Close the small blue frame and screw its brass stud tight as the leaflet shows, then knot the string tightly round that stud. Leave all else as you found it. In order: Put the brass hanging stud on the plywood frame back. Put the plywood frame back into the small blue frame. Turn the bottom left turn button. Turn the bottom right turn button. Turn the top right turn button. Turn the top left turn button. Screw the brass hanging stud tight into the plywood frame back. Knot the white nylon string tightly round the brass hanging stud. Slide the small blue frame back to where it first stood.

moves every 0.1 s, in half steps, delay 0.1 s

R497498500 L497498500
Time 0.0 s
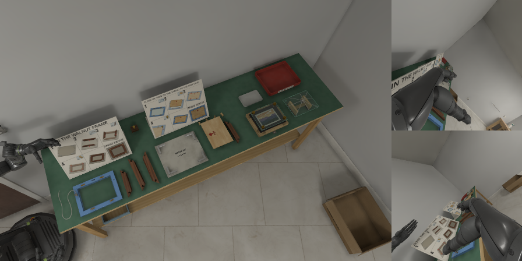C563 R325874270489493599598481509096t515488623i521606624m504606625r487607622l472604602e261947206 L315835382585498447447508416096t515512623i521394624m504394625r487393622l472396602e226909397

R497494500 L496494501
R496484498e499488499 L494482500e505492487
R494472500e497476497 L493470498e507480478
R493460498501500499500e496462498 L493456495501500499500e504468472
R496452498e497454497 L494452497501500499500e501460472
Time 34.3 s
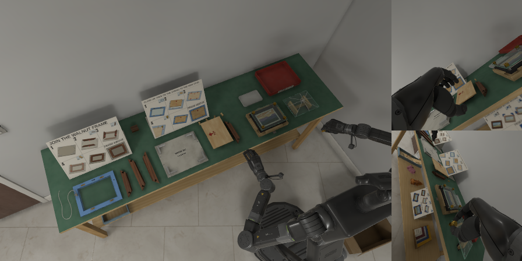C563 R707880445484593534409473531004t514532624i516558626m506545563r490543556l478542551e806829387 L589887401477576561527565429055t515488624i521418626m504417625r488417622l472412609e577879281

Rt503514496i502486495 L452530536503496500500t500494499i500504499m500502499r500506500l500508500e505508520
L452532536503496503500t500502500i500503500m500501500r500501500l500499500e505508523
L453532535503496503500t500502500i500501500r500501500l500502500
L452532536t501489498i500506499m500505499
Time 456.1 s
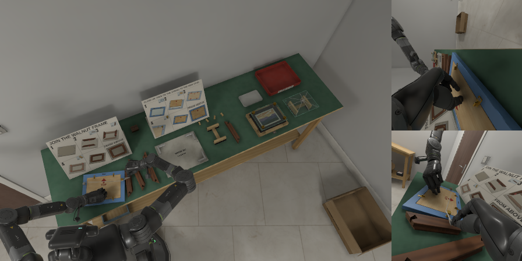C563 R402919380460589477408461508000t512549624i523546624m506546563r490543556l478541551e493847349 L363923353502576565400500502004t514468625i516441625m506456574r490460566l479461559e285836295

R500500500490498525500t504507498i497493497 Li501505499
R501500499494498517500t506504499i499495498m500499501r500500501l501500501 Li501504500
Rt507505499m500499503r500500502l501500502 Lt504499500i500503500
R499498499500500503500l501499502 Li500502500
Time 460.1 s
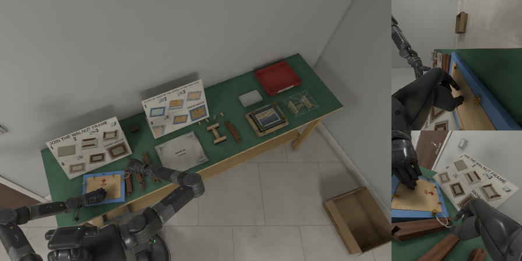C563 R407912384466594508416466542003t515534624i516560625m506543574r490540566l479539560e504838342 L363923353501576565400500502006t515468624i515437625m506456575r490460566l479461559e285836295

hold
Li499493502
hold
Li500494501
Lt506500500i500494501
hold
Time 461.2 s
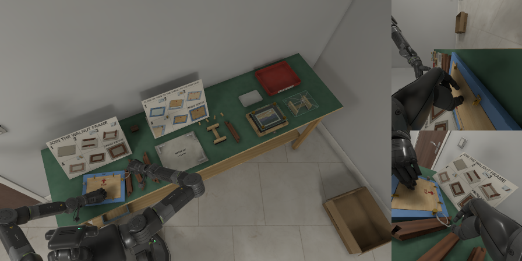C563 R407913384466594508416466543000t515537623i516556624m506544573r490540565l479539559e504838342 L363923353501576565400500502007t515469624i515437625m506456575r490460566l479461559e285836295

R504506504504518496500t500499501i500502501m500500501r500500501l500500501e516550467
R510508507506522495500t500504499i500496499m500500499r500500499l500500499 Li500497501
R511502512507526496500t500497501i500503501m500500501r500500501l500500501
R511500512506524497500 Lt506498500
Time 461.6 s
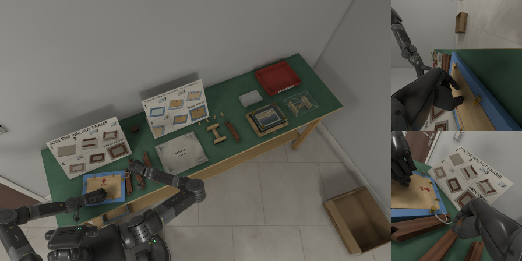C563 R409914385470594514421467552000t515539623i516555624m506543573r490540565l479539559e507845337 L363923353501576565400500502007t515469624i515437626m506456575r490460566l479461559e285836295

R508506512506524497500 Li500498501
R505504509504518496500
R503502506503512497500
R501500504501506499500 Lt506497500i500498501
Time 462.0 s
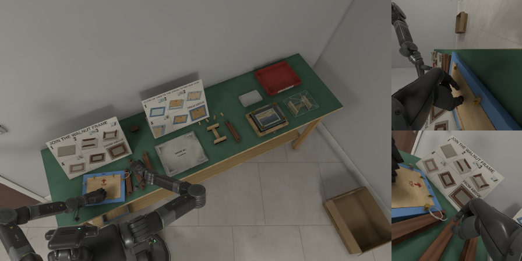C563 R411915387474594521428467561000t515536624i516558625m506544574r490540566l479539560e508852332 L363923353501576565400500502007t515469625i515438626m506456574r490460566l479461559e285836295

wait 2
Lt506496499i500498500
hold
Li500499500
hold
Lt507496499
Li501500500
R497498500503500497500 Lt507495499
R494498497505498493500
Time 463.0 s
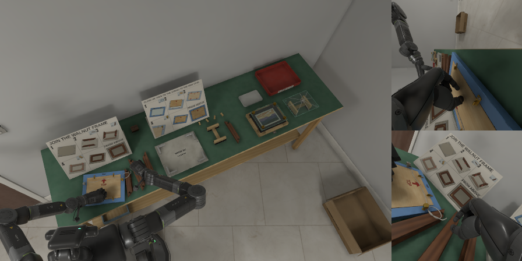C563 R411915387474594522429466562000t515536624i516558625m506544574r490540566l479539560e508853331 L363923353501576565400500502007t515469625i515438626m506456575r490460566l479461559e285836295

R489498494506496486500 Li501501500
R482498489511492479500
R479498486514490474500 Lt507494499
R477498483515490470500
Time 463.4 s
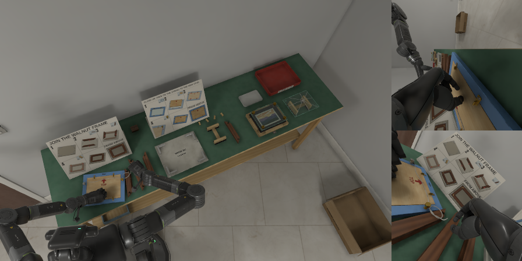C563 R410915387481595525425470559000t515535624i516558625m506544574r490540566l479539560e506854332 L363923353501576565400500502007t515469625i515438626m506456575r490460566l479461559e285836295

R477496483518490467500 Li501502500
R477498483518488467500
R479502486518488470500
R482504489520488474500
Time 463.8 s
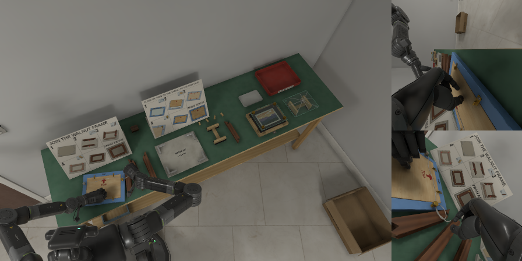C563 R406915384499593536416480550000t515535624i516558625m506544574r490540566l479539560e502858335 L363923353501576565400500502006t515468625i515438626m506456575r490460566l479461559e285836295

R483506491521488475500 Li501502500
R485506489522488477500
R488506492519490482500
R490504495515494486500 Li501502500
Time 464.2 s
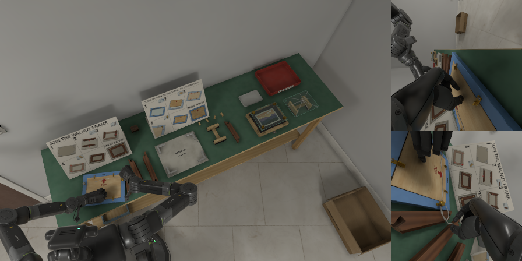C563 R404916382511587549410489541000t515535624i516558625m506544574r490540566l479539560e497863337 L363923353501576565400500502005t515468625i515438626m506456574r490460566l479461559e285836295

R493504498509496492500 Lt507495498
hold
Li501502499
hold
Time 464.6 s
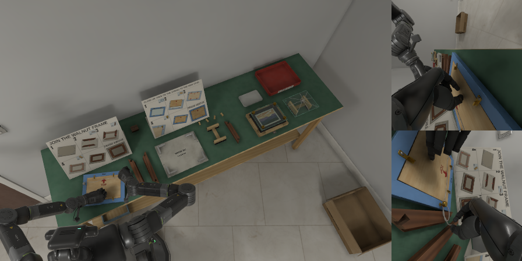C563 R403916382515582555408492537000t515535624i516558625m506544574r490540566l479539560e495866337 L363923353502576565400500502003t516465623i515438626m506456575r490460566l479461559e285836295

Lt505498500
Lt505499500
hold
Lt505500501
Li501503500
Lt505501501
R499500501
R500504503 Lt505502501i501503499
R500508506
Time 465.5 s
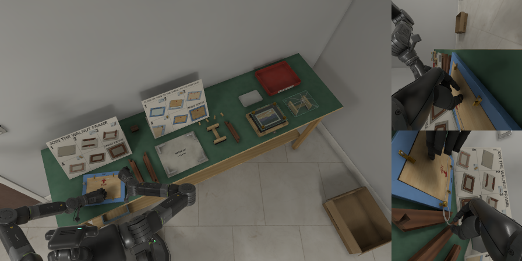C563 R403916382515582555408492537000t515535624i516558625m506544574r490540566l479539560e495866337 L363923353501576565400500502003t516465624i515439626m506456574r490460566l479461559e285836295

R500512508 Lt504503501i501502499
R500514511
R501516513
R501516513 Lt505504501
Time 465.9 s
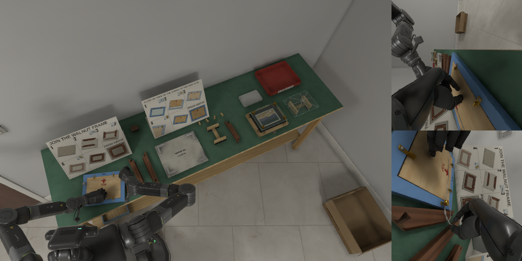C563 R403919383515582555408492537000t515535624i516558625m506544574r490540566l479539560e495866337 L363923353501576565400500502003t515466624i516440625m506456575r490460566l479461559e286836295

R500514511
R500512508 Li501501500
R500508506
Lt504505501
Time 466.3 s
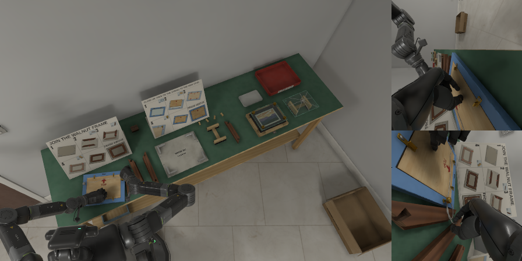C563 R404922385515582555408492537000t515535624i516558625m506544574r490540566l479539560e494867337 L363923353501576565400500502003t515466624i516440625m506456575r490460566l479461559e286836295

Li501500500
hold
Li501499500
Li500499501
Lt504505501
Li500498501
hold
Li500497501
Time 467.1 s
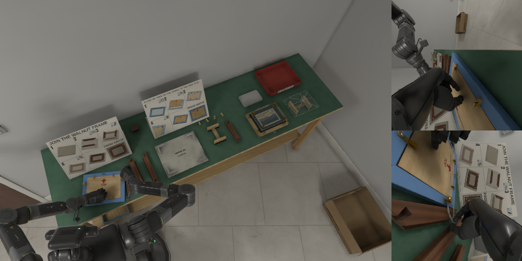C563 R404922386515582555408492537000t515535624i516558625m506544574r490540566l479539560e494867337 L364923353502576565400500503004t515468624i516441625m506456574r490460566l479461559e285836295

Rt500505500i500495500
Lt503504502i500496501
Rt500505500i501495500
Rt500505500i501495499 Li500496501
Rt500506500i501494499 Li500496501
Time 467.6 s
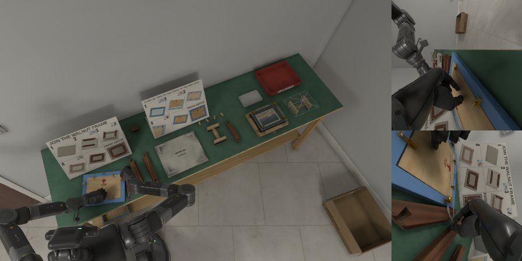C563 R404922386515582555408492537000t515540625i517554626m506544574r490540566l479539560e494867337 L363923353502576565400500502004t515467625i516440625m506456574r490460566l479461559e285836295

Rt499506500
Rt500506499i501494498 Li500496501
Rt500506498i501493498
Rt501511496i502489496m500500498r500500498l500500498
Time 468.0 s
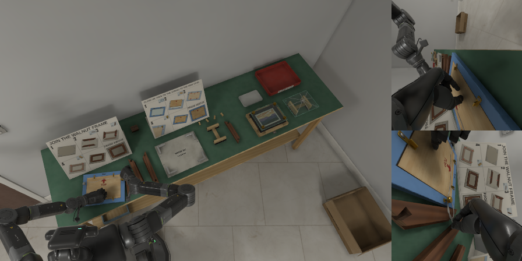C563 R404922386515582555408492537000t515542626i517553626m506544574r490540566l479539560e494867337 L363923353501576565400500502004t515467625i515440625m506456575r490460566l479461559e285836295

Rt501515495i502485495m500500497r500500497l501500497 Li500495501
Rt501516495i502485494m500500497r500500497 Lt503505501
Rm500500497r500500497l501501497
Rm500500497r500500497
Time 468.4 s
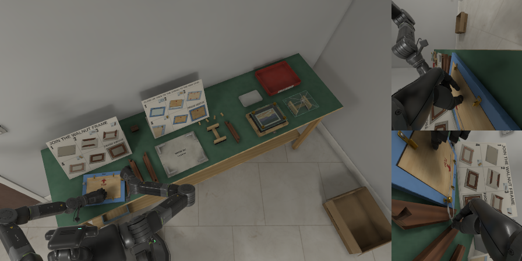C563 R404922386515582555408492537000t515543625i517552626m506544572r490540564l479539557e494867337 L363923353501576565400500502004t515467625i515439625m506456575r490460566l479461559e285836295

Rm500500497r500500497l500500498 Lt503506501
Rm500500497r500500497l500500498
Rm500500497l500500498
R499498501m500500497r500501497l500501498 Li500494501
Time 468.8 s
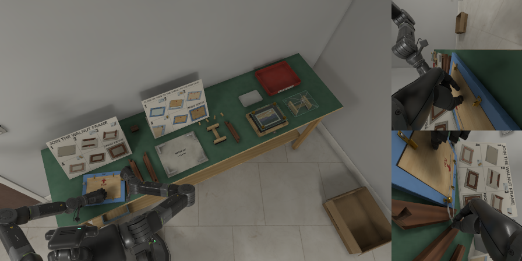C563 R404922386515582555408492537000t514543625i517552626m506544568r490540560l479540554e494867337 L363923353502576565400500502005t514468625i516440625m506456575r490460566l479461559e285836295

R496496501499500499500m500500497l500501498 Lt503504500
R496492501497500500500
R494490503m500501498r499501499l500501499 Lt503503501i500494502
R494488503496500501500
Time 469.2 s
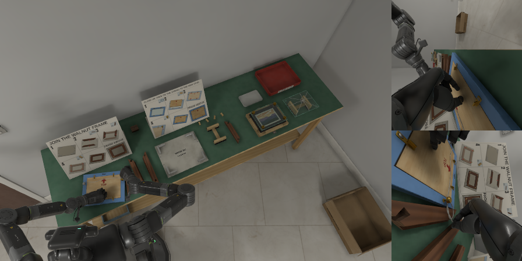C563 R403921386515583554408492538000t515543625i517552626m506544564r490541557l479541552e494867337 L363923353502576565400500502007t514470624i516439625m506456575r490460566l479461559e285836295

R491486502494498503500r499501499
R490486501493498504500r500501499 Lt504502501
R489488502493498504500
R487490501491498502500 Lt504501500
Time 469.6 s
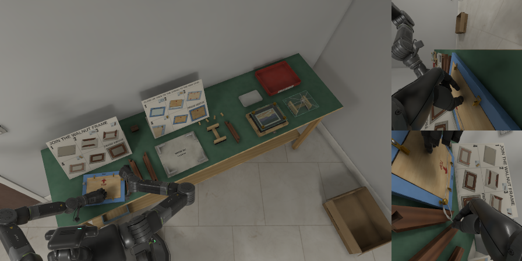C563 R402919386513585552407492537000t515543625i517552626m506545563r490542556l478542551e494865338 L363923353502576565400500503006t514469625i515439625m506456575r490460566l479461559e285836295

R486490502491496502500
R484490501491496502500
R484492501490496504500
R486492499490496504500 Lt504500500
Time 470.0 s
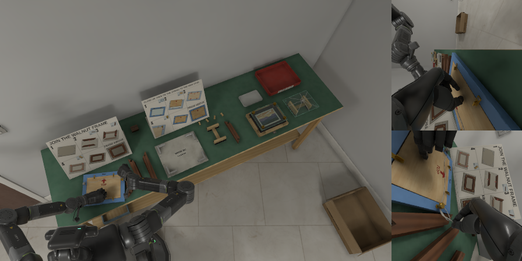C563 R400917386511587547407492535000t515543625i517552626m506545563r490542556l478542551e493864340 L363923353502576565400500503007t515469624i515439625m506456575r490460566l479461559e285836295

R487492501491498502500
R490492501494498503500
R492496500
Lt504499501
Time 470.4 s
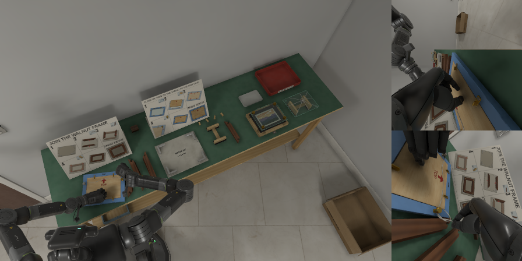C563 R397916386508590542406492534000t515543625i517552626m506545563r490542556l478542551e492863342 L363923353502576565400500503007t515469624i515439625m506456575r490460566l479461559e285836295

hold
hold
Lt504499500
hold
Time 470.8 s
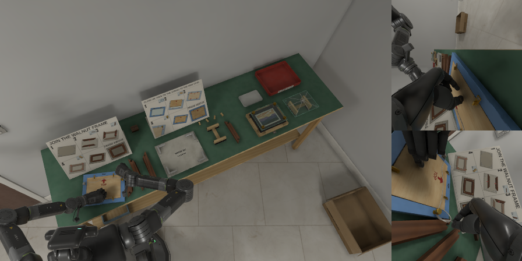C563 R397916386507590542406492534000t515543625i517552626m506545563r490542556l478542551e492863342 L363923353502576565400500502006t515468625i515438626m506456575r490460566l479461559e285836295

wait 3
R500500503
Li500496501
hold
hold
Lt503499499
R500498503497500500500
R500498506497500503500
R501496510496500504500 Lt503498500
R501494513495498507500
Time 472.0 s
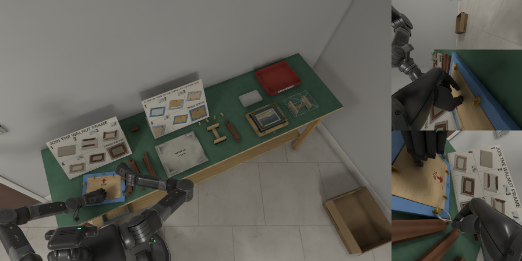C563 R397916386507591541406492534000t515543625i517552626m506545563r490542556l478542551e492863342 L363923353502576565400500502006t515468624i515438626m506456575r490460566l479461559e285836295

R502490517493498510500 Li500496501
R504488516491498511500
R504486513490498512500
R501482507488498514500
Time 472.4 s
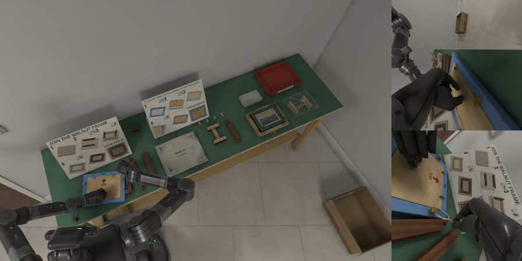C563 R397915388501593537407488533000t515543625i517552626m506545563r490542556l478542551e494860342 L363923353502576565400500502005t515468624i515438626m506456575r490460566l479461559e285836295

R501480501487498515500 Li500497501
R500478497486496518500
R502478493486496518500
R502480493485496516500
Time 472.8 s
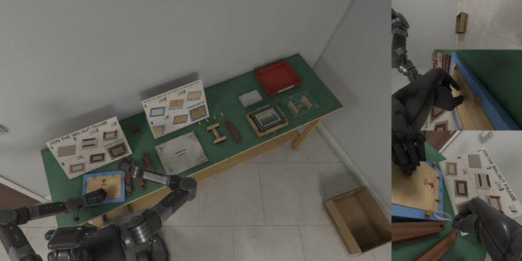C563 R397911389491595529407481533000t515543625i517552626m506545563r490542556l478542551e497856342 L363923353502576565400500502005t515468624i515438626m506456575r490460566l479461559e285836295

R500484489484496515500
R501490486484494515500
R502492485485494514500
R502494485485494514500
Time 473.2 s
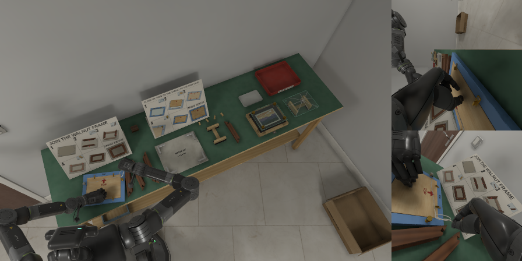C563 R397908386480596519409475532000t515543625i517552626m506545563r490542556l478542551e500852342 L363923353502576565400500502005t515468624i515438626m506456574r490460566l479461559e285836295

R502494487488496511500
R500496492491498508500
R499498496494498505500
R499498499 Lt503498500i501497500
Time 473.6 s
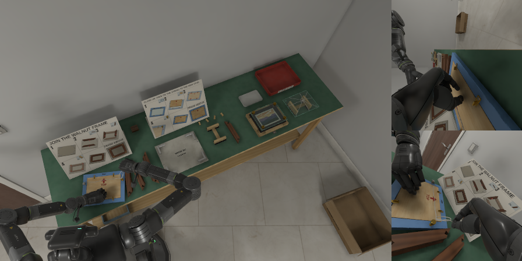C563 R398907383472595511410470532000t515543625i517552626m506545563r490542556l478542551e502849341 L363923353502576565400500502005t515468624i515438626m506456574r490460566l479461559e285836295

hold
hold
Li500498501
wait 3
R497500497
R496500496
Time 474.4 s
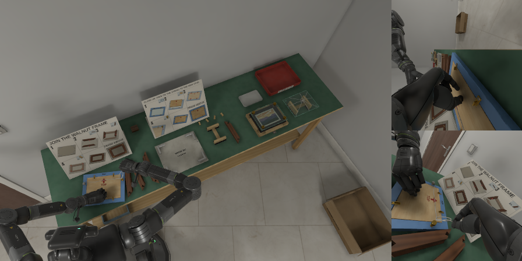C563 R398907383471595510410470532000t515543625i517552626m506545563r490542556l478542551e502848341 L363923353502576565400500502005t514468624i515439625m506456574r490460566l479461559e285836295

R495500491
R493500487
R492500483
R492500483
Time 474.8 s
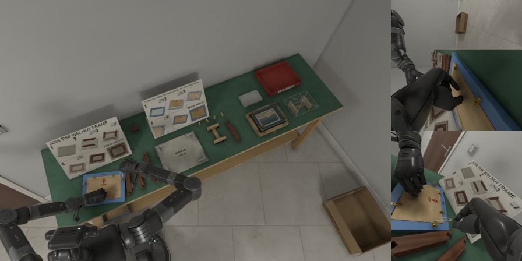C563 R397907381471595510410470532000t515543625i517552626m506545563r490542556l478542551e502849340 L363923353502576565400500502005t514467624i515439625m506456574r490460566l479461559e285836295

R492502486 Li501498502
R493506490
R495512494
R497514497
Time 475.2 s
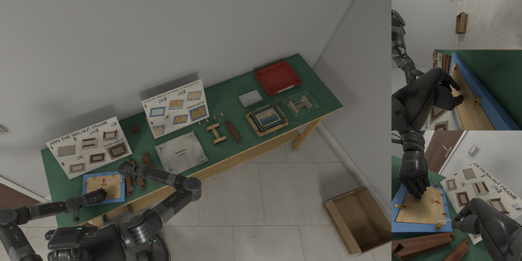C563 R396907378471595510410470532000t515543625i517552626m506545563r490542556l478542551e502850340 L363923353502576565400500503004t515467624i515440626m506456574r490460566l479461559e285836295

R497516500
R497514500 Li500496500
R497512500 Lt503499500
Lt503500500
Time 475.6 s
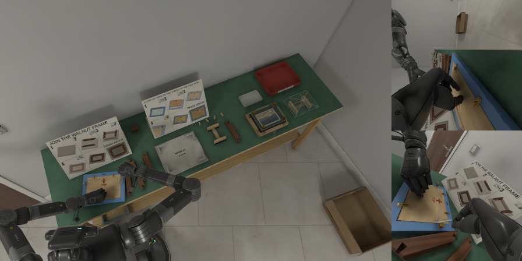C563 R396910378471595510410469532000t515543625i517552626m506545563r490542556l478542551e501851340 L363923353502576565400500502004t515467624i515439626m506456575r490460566l479461559e285836295

R500504500
hold
hold
Lt503501500
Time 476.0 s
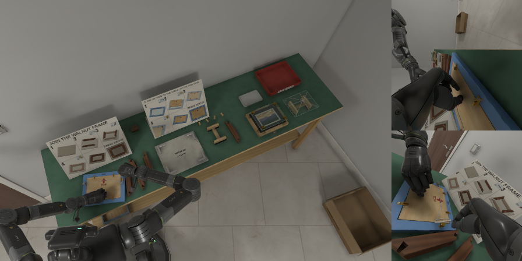C563 R396911378471595510410470532000t515543625i517552626m506545563r490542556l478542551e501852340 L363923353502576565400500502005t515467624i515439625m506456575r490460566l479461559e285836295

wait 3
R497500503501502499500
R498502504502502496500 Lt502501501
R500506506502502493500
R502508509503502492500
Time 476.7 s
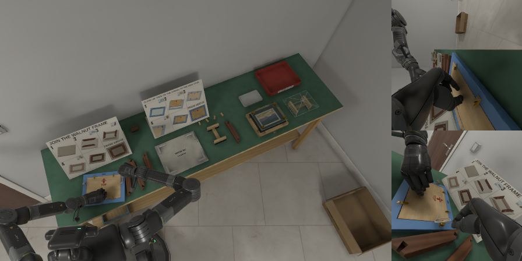C563 R396912378473596511410471532000t515543625i517552626m506545563r490542556l478542551e501852340 L363923353502576565400500502004t515467624i515439625m506456575r490460566l479461559e285836295

R502512509503504492500
R502514509505504490500
R502514509506504486500
R502514509508506485500e490512504 Lt503502501
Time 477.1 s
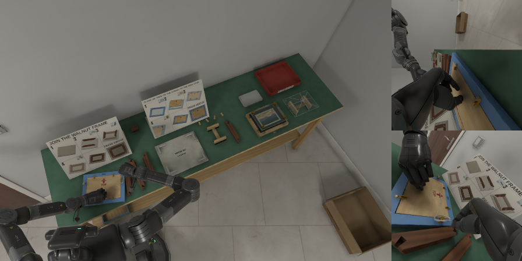C563 R397915380480597514409477534000t515543625i517552626m506545563r490542556l478542551e500854340 L363923353502576565400500502004t515467624i515439625m506456575r490460566l479461559e285836295

R502514509509506483500e488512505
R501514507509506483500 Lt503502500
R500516506508506482500 Lt503503500
R498516504506506483500
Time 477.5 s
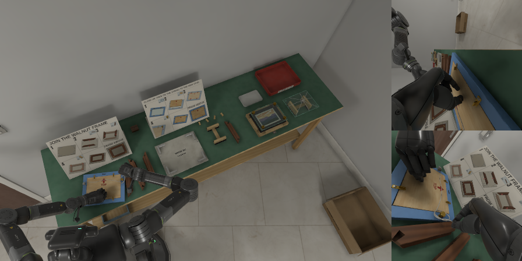C563 R398917381490598520408484536000t515543625i517552626m506545563r490542556l478542551e498856341 L363923353502576565400500502005t515467624i515439625m506456575r490460566l479461559e285836295

R499514501506506483500
R499510501505506485500
R499506501503504489500 Li500496501
R499504501502504493500
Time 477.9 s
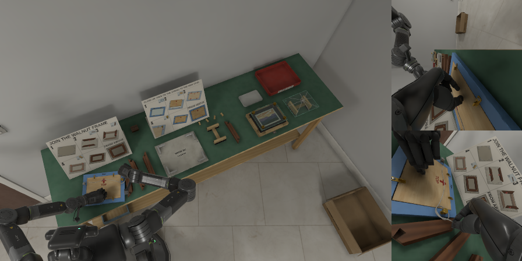C563 R399920382502597523408492539000t515543625i517552626m506545563r490542556l478542551e495860342 L363923353502576565400500503005t515468624i515439625m506456575r490460566l479461559e285836295

R500502500502502496500 Li500495501
hold
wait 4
R501500499497502500500
R506500497496504498500 Li500495502
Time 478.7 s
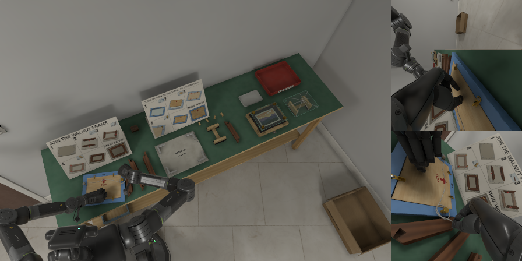C563 R399920382504597524409494540000t515543625i517552626m506545563r490542556l478542551e494861342 L363923353502576565400500503005t515468624i515439625m506456575r490460566l479461559e285836295

R507500496493506498500
R509498495493506498500 Lt502502502
R509498495493506498500 Lt502502501
R509500495494506497500
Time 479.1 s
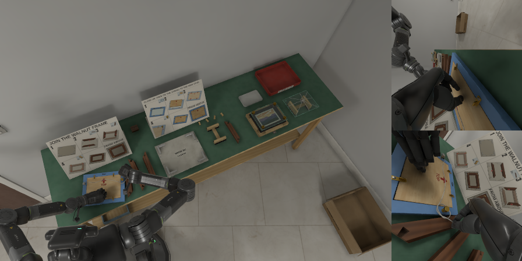C563 R401920381506598520410496544000t515543625i517552626m506545563r490542556l478542551e495860342 L363923353502576565400500502005t515467625i515439626m506456574r490460566l479461559e285836295

R510500496493508495500
R510500496492508497500
R510498496493506498500
R509500495493506498500
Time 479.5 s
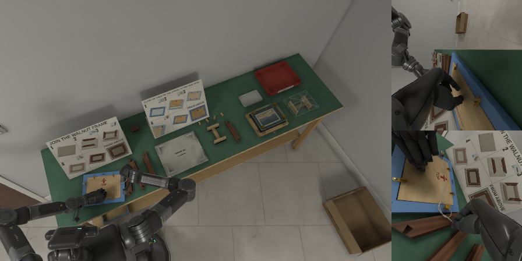C563 R403920379508599515412500548000t515543625i517552626m506545563r490542556l478542551e495859342 L363923353502576565400500502005t515468624i515439626m506456574r490460566l479461559e285836295

R509500495493506498500
R509500495493504498500
R510500496492504497500
R510500496492502497500 Li500494501
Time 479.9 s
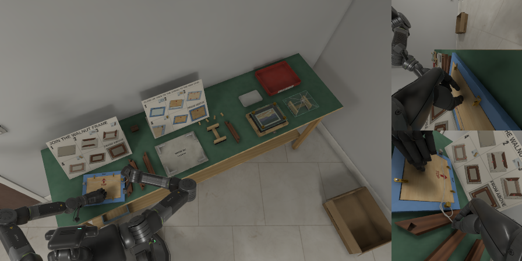C563 R405921378510599511414503551000t515543625i517552626m506545563r490542556l478542551e496859341 L363923353502576565400500502005t515468624i515439626m506456574r490460566l479461559e285836295

R509500498490502498500
R510500496490500498500
R511500498490500498500
R511500498490500498500
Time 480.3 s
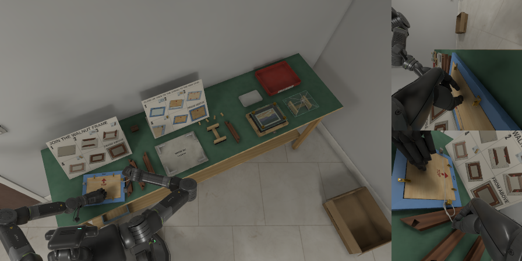C563 R407921377511599504415507552000t515543625i517552626m506545563r490542556l478542551e497857342 L363923353502576565400500502005t515467624i515439626m506456575r490460566l479461559e285836295

R509500498489498500500
R509498498489498500500 Li501495501
R510498499492498500500
R511498498493498498500
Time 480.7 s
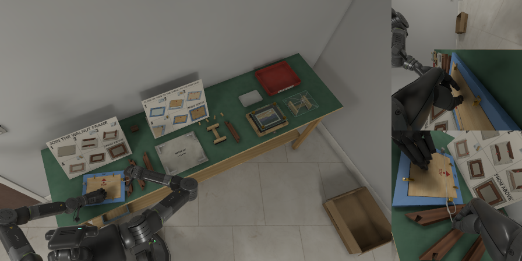C563 R409921376512599498414511550000t515543625i517552626m506545563r490542556l478542551e497856342 L363923353502576565400500502005t515467624i515439625m506456575r490460566l479461559e285836295

R511500498493498498500
R510500499493496498500
R510500499494496497500 Li500495501
R510498499496496498500
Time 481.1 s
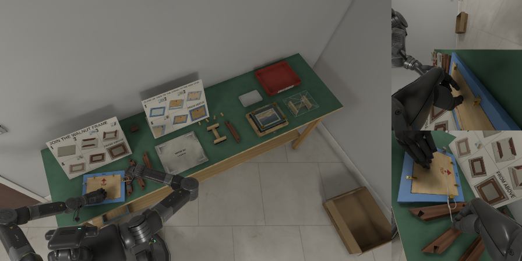C563 R412921376512599493414514548000t515543625i517552626m506545563r490542556l478542551e499854342 L363923353502576565400500502005t515468624i516439625m506456575r490460566l479461559e285836295

R510498499497496497500
R511498500499494499500
R511500500497494497500
R511500500499494496500
